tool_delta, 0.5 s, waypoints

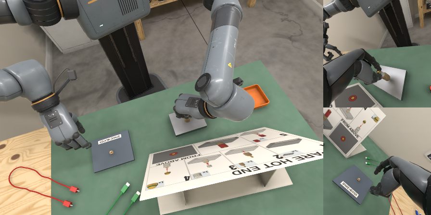R -300 510 172, 1 100 -5, 43 -5 -90, 24, tips 17 18 123, 26 74 125, 6 44 75, -13 41 67. L 23 566 266, -5 100 3, 89 6 -45, 0, tips 16 -36 123, 24 -58 125, 6 -45 63, -14 -42 57. Base. Camera 653, -10 88 46, 99 11 0

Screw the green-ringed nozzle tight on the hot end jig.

R499500500500499499501t500500500i500500500m500500500r500500500 L499499500500501515500t503486496i499515494m500500500r500500500 B500500500
